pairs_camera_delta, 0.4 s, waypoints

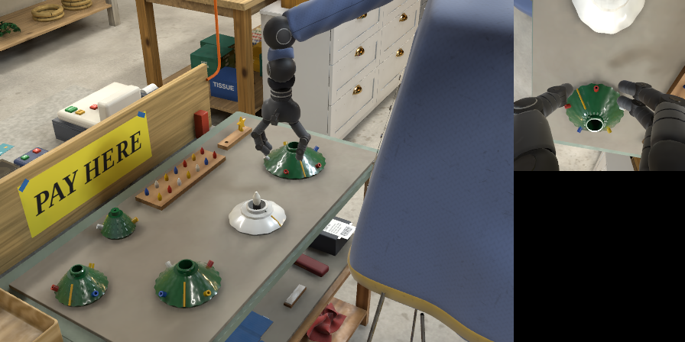R 71 -59 1826, 2 83 55, -94 -17 30, 76, tips 0 -57 177, 15 40 169, -15 43 173. Base. Camera 1070, -3 -84 -54

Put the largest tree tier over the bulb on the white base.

position x=+27 y=-37 z=+55 rotation rx=-0.4 ry=-0.9 rz=-0.5 grip=-24 thumb thumb_x=+0 thumb_y=+18 thumb_z=-14 index index_x=+0 index_y=-6 index_z=-10 middle middle_x=+0 middle_y=-8 middle_z=-13 | base forward=+0 left=+0 turn_left=+0.0
